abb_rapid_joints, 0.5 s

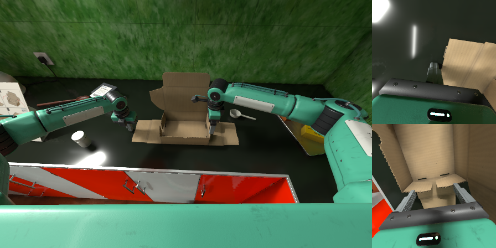R joints 72 34 -86 99 74 -87 -22, 576 -129 89, 0 0 -100, 100 -5 0, 100. L joints 68 50 -88 92 74 -76 42, 595 307 16, 0 1 -100, -5 -100 -1, 0. Torso joints 709. Base. Head 0 52. Camera 130 1 653, 61 0 -79, -1 -100 0
T_ROB_R: MoveAbsJ [72.2,33.8,-85.5,98.9,74.2,-86.5,-21.9], vmax, fine, tool0;
T_ROB_R: g_MoveTo 99.7;
T_ROB_L: MoveAbsJ [67.7,49.5,-88.4,92.3,74.5,-75.7,41.9], vmax, fine, tool0;
T_ROB_L: g_MoveTo 0.0;
Set_torso [708.9];
Set_base [0.0,0.0,0.0];
Set_head [-0.3,51.9];

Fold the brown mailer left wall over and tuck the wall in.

T_ROB_R: MoveAbsJ [71.6,33.7,-86.0,98.7,73.4,-85.9,-21.8], vmax, fine, tool0;
T_ROB_R: g_MoveTo 100.1;
T_ROB_L: MoveAbsJ [67.1,48.5,-88.5,91.5,73.7,-75.2,42.3], vmax, fine, tool0;
T_ROB_L: g_MoveTo 0.2;
Set_torso [708.1];
Set_base [0.0,0.1,0.0];
